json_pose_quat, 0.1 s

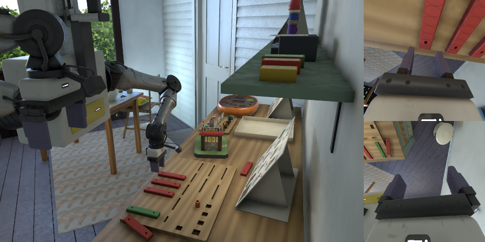R 312 -413 501, 0 0 -100, 0 -100 0, 94. L 235 254 58, 0 0 -100, -9 -100 0, 44. Base. Camera 664 -821 690, -26 91 -34, 96 27 -2
{"right": {"position": [0.312, -0.413, 0.501], "rotation": [0.001, 1.000, 0.000, 0.000], "gripper": 0.094}, "left": {"position": [0.235, 0.254, 0.058], "rotation": [0.000, 0.999, -0.047, 0.000], "gripper": 0.044}, "base": [0.000, 0.000, 0.000]}

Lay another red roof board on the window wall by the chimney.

{"left": {"position": [0.235, 0.255, 0.055], "rotation": [0.001, 0.999, -0.047, -0.001]}}
